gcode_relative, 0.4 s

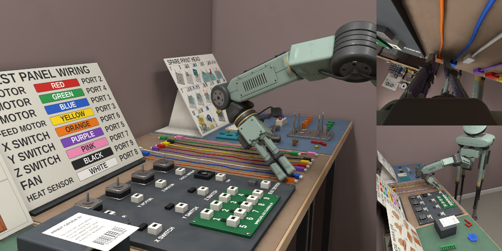R 625 -172 876, -40 62 -67, -61 -73 -31, 18. Base. Camera 1078 705 1199, -23 -95 -22, -97 23 0

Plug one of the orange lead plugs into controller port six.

G91 G1 X-2.2 Y0.1 Z-3.0
